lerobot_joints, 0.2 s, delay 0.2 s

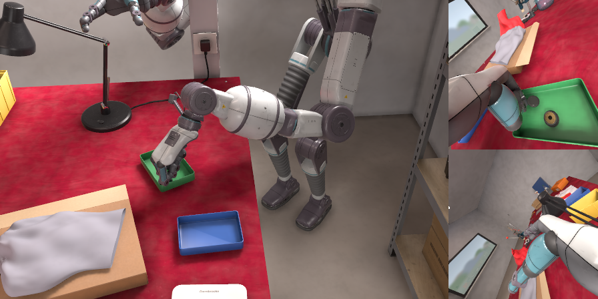R joints 60 34 -22 132 4 -68 125, 758 -148 418, 75 66 -10, 66 -75 -1, 119, tips 21 -14 152, 30 130 154, 6 130 154. L joints 60 13 -29 97 6 -86 33, 812 83 23, 1 0 -100, -100 -7 -1, 0, tips 30 -54 100, 26 -59 153, 8 -54 93. Torso joints 415. Camera 1470 921 984, -56 -53 -63, -67 74 -3
{"right_j1.pos": 59.8, "right_j2.pos": 34.2, "right_j3.pos": -22.1, "right_j4.pos": 132.2, "right_j5.pos": 3.6, "right_j6.pos": -68.4, "right_j7.pos": 125.1, "right_grip.pos": 100, "right_thumb_x.pos": 21.4, "right_thumb_y.pos": -13.6, "right_thumb_z.pos": 151.9, "right_index_x.pos": 29.9, "right_index_y.pos": 129.7, "right_index_z.pos": 153.6, "right_middle_x.pos": 5.8, "right_middle_y.pos": 130.3, "right_middle_z.pos": 154.5, "left_j1.pos": 59.8, "left_j2.pos": 13.3, "left_j3.pos": -28.5, "left_j4.pos": 97.3, "left_j5.pos": 6.1, "left_j6.pos": -86.2, "left_j7.pos": 32.7, "left_grip.pos": 0, "left_thumb_x.pos": 30.1, "left_thumb_y.pos": -54.3, "left_thumb_z.pos": 99.9, "left_index_x.pos": 26.2, "left_index_y.pos": -58.8, "left_index_z.pos": 152.7, "left_middle_x.pos": 8.3, "left_middle_y.pos": -54.5, "left_middle_z.pos": 92.8, "t1.pos": 414.9}

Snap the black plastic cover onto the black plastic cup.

{"right_j1.pos": 59.8, "right_j2.pos": 34.2, "right_j3.pos": -22.1, "right_j4.pos": 132.1, "right_j5.pos": 3.6, "right_j6.pos": -68.4, "right_j7.pos": 125.1, "right_grip.pos": 100, "right_thumb_x.pos": 21.2, "right_thumb_y.pos": -13.5, "right_thumb_z.pos": 151.9, "right_index_x.pos": 30.0, "right_index_y.pos": 129.5, "right_index_z.pos": 153.6, "right_middle_x.pos": 5.7, "right_middle_y.pos": 130.2, "right_middle_z.pos": 154.5, "left_j1.pos": 59.8, "left_j2.pos": 13.3, "left_j3.pos": -28.6, "left_j4.pos": 97.3, "left_j5.pos": 6.1, "left_j6.pos": -86.1, "left_j7.pos": 32.8, "left_grip.pos": 0, "left_thumb_x.pos": 30.1, "left_thumb_y.pos": -54.5, "left_thumb_z.pos": 99.5, "left_index_x.pos": 26.1, "left_index_y.pos": -57.6, "left_index_z.pos": 152.6, "left_middle_x.pos": 8.6, "left_middle_y.pos": -54.2, "left_middle_z.pos": 92.7, "t1.pos": 414.9}
